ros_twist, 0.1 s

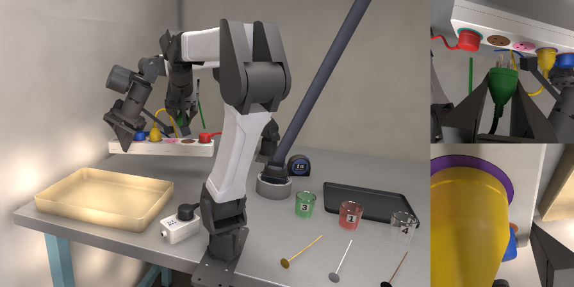R 448 37 88, 44 13 -89, -22 97 3, 62. L 267 42 194, 24 -70 -67, 95 32 1, 34. Camera -68 803 424, 28 -90 -34, -95 -31 4

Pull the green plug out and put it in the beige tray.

right_twist: {linear: {x: 0.100, y: 0.035, z: -0.090}, angular: {x: -0.01, y: -0.06, z: 0.02}}
right_gripper: {position: 0.052}
left_twist: {linear: {x: 0.106, y: 0.201, z: -0.031}, angular: {x: -0.15, y: 0.02, z: -0.12}}
left_gripper: {position: 0.024}
